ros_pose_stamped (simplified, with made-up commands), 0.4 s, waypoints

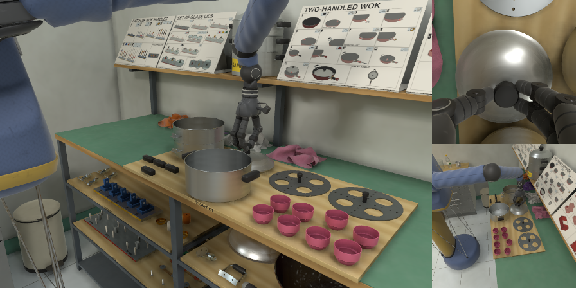R 872 -64 92, -3 0 -100, -100 -1 3, 28, tips 0 -25 175, 15 26 178, -15 25 177. Camera -44 -806 473, 68 67 -31, 70 -71 0
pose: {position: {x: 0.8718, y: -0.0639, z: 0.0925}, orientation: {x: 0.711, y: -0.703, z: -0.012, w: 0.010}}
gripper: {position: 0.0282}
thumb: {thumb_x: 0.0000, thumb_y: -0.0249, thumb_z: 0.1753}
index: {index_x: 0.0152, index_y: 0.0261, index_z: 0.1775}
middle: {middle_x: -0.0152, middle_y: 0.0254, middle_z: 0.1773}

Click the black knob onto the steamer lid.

pose: {position: {x: 0.8718, y: -0.0651, z: 0.0900}, orientation: {x: 0.711, y: -0.703, z: -0.011, w: 0.009}}
gripper: {position: 0.0134}
thumb: {thumb_x: 0.0000, thumb_y: 0.0028, thumb_z: 0.1624}
index: {index_x: 0.0152, index_y: 0.0014, index_z: 0.1686}
middle: {middle_x: -0.0152, middle_y: 0.0018, middle_z: 0.1684}
